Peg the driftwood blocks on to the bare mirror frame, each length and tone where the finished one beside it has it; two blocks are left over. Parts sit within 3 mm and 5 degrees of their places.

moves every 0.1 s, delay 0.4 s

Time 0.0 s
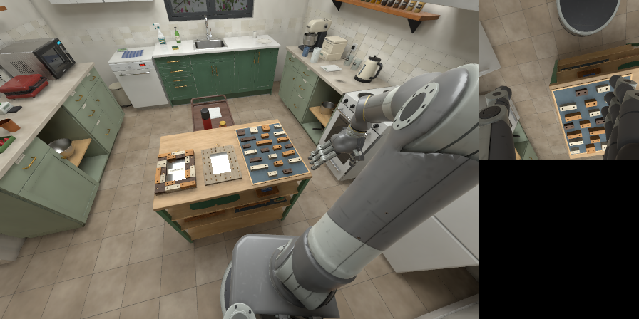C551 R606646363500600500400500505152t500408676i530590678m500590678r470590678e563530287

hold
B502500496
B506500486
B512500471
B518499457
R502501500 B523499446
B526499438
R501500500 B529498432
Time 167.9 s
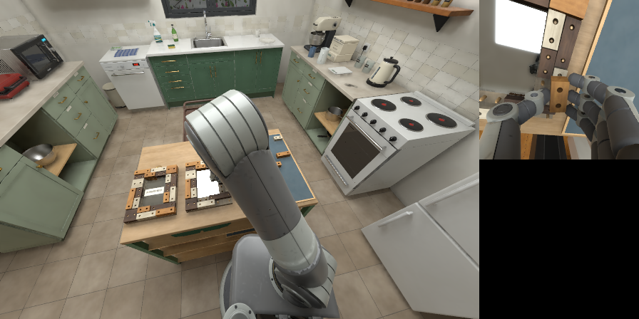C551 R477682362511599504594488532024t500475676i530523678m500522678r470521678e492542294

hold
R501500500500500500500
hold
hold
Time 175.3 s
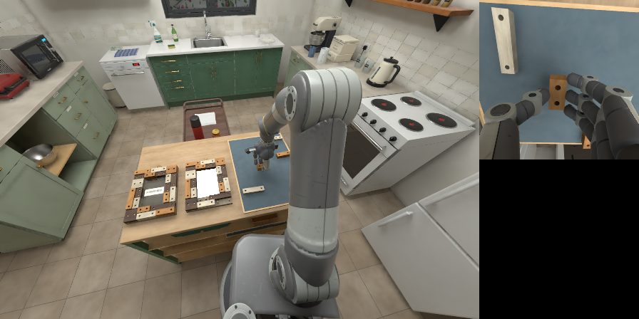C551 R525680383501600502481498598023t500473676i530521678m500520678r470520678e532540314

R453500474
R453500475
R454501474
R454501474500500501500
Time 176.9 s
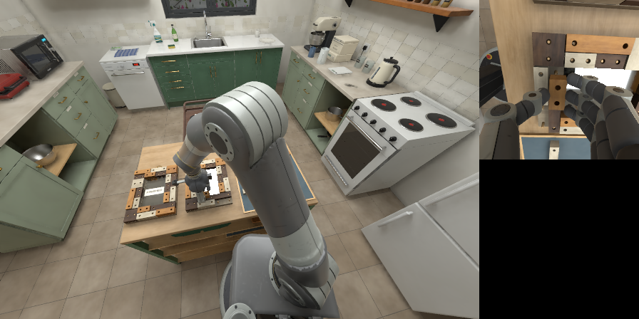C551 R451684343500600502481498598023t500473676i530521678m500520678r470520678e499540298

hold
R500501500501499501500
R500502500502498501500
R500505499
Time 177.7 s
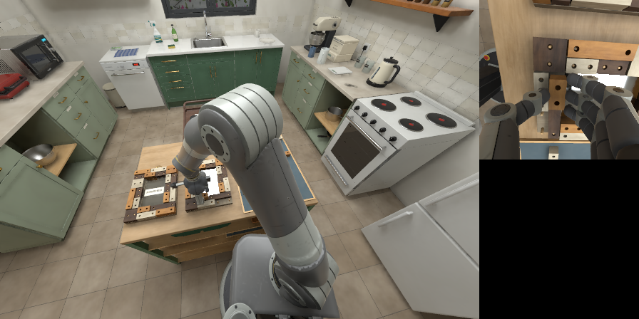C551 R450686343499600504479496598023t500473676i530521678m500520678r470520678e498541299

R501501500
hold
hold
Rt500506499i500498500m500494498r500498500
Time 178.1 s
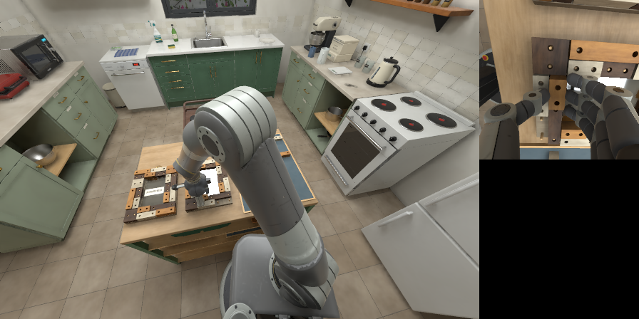C551 R450689343499600503479496598023t500473676i530521678m500520678r470520678e497542300

R500499500t500502500i500499500m500498500r500499500
R500498500t500499500i500501500m500501500r500501500
R500497500t500498500i500502500m500502500r500502500
R500493500t500497500i500504500m500504500r500504500
R502488501t500496500i500505500m500504500r500505500
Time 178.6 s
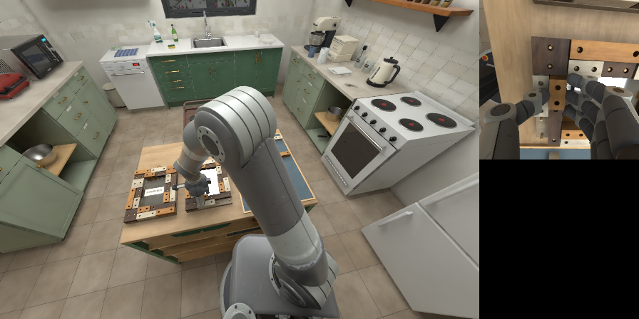C551 R451689343499600503479496598024t500472676i530521678m500520678r470520678e497542300

R508483505t500490500i500512500m500514500r500513500
R517482510t500493500i500511500r500512500
R529487518501499500500
R539493525i500504500
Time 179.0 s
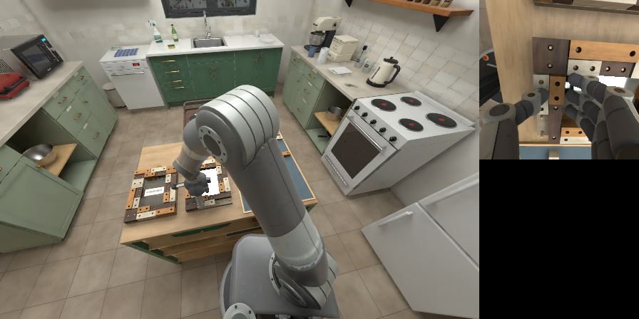C551 R451686343499600504479496598030t500469676i530524678m500523679r470523678e499541298

R543497529
R543499529501500500500
R543500528
R543500528501500500500
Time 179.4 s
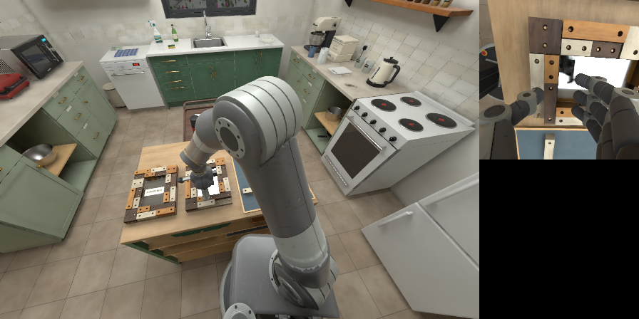C551 R463680350499600505478495597049t500463676i530535678m500535679r470535678e507537298

R543500528
R543500528501500500500
R543501528
R543501528501500500500
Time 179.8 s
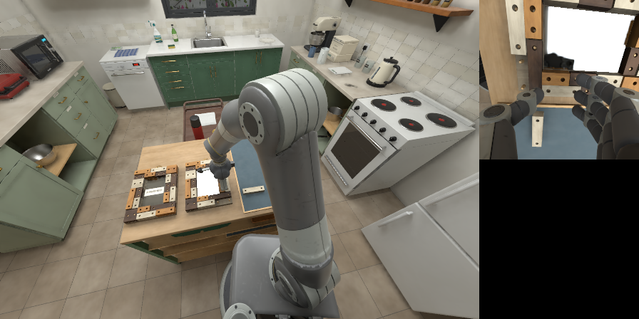C551 R482680363498600506478494597049t500463676i530535678m500536679r470535678e515536303

R543501528
R543500528501500500500
R543501528e514506513
R543501529502499499500
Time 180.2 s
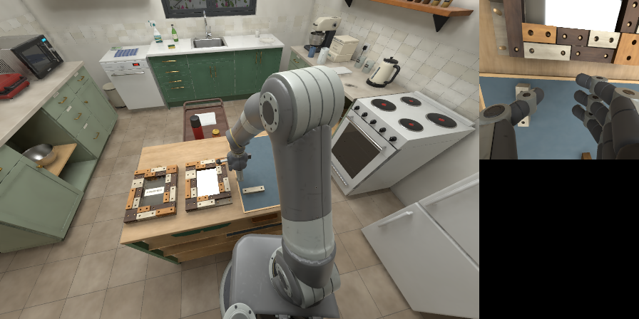C551 R501680375498600507478493597049t500463676i530535678m500536679r470535678e523538308

R543501528
R544500528501500500500
R544501528
R543501528502500500500
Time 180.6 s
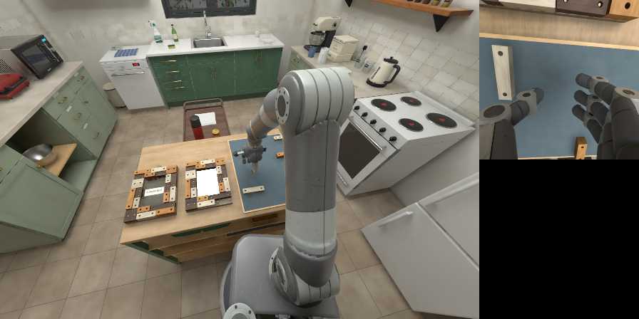C551 R520681388498600508477492597049t500463676i530535678m500536679r470535678e531540315

R542501528
R543501528
R544502528501500500500
R543503528
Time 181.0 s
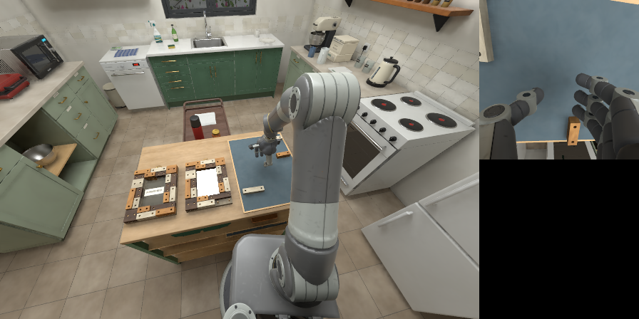C551 R539681400498600509477491597050t500463676i530535678m500536679r470535678e539545321

R539504525502500500500
R533505522
R524508516
R515511510502499500500
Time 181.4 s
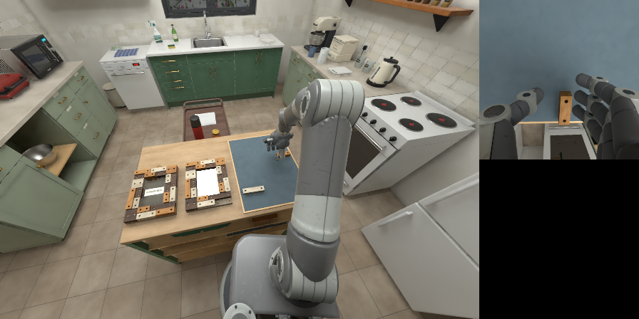C551 R558682413497599510477490597050t500463676i530535678m500536679r470535678e549552329

R506507504
hold
R500499500
hold
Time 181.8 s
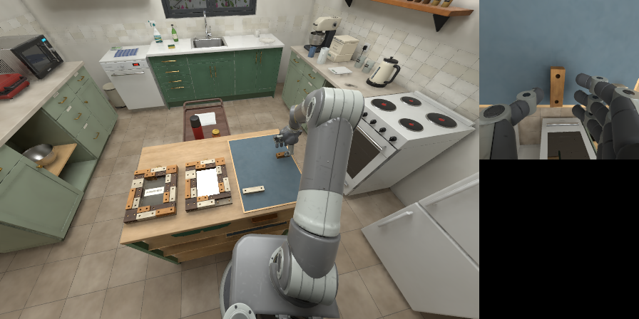C551 R569686420497599512476488596050t500463676i530535678m500536679r470535678e555559333

R500502500t500505500i500496500m500495500r500495500
R500511499499501500500t500506500i500495500m500494500
R501520499499502500500i500495500r500494500
R501521500t500506500i500495500m500494500r500494500
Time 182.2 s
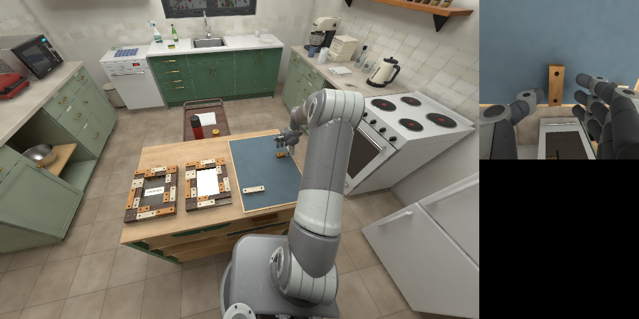C551 R570686420497599512476487596050t500463676i530535678m500536679r470535678e556559333

R500516500t500506500i500495500m500494500r500494500
R500508500t500506500i500495500m500494500r500494500
R500502500t500506500i500495500m500494500r500494500
Rt500506500i500495500m500494500r500494500
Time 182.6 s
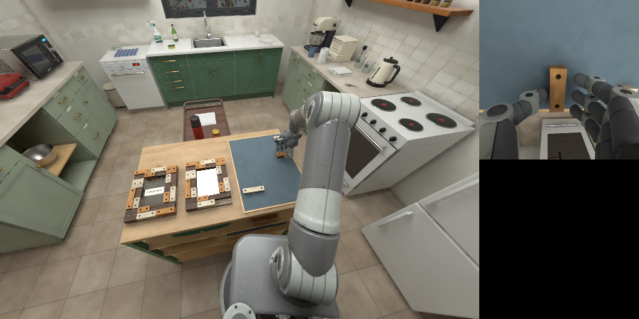C551 R570693420497599511478488597038t500468676i530530678m500530679r470529678e556563336

Rt500506500i500495500m500494500r500494500
Rt500500499i500495500m500499499r500499499
Rt500504499i500499500m500497499r500498499
Rt500507497i500499499m500496498r500497498
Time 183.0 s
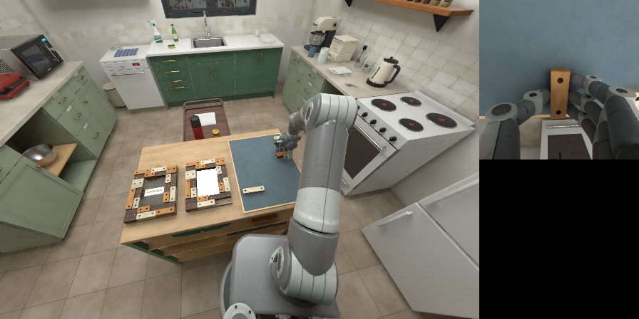C551 R570695420497599512478488597026t500474676i530524678m500523679r470523679e556564337

Rt500511497i500498499m500495499r500496499
R500499500
R500494500i500496499r500496499
R500486500m500494498
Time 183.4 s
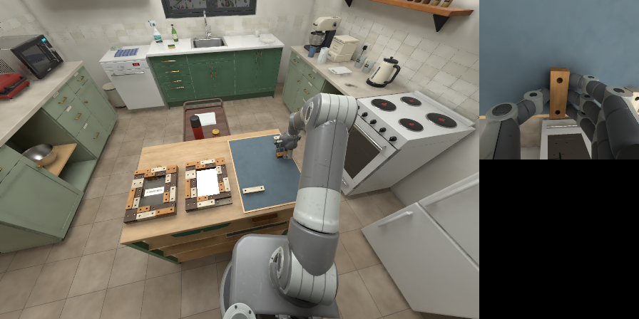C551 R570695420497599512478488597025t500474676i530523678m500522679r470522678e556564337

R499477498t500508497
R494471495
R481475484
R467483472
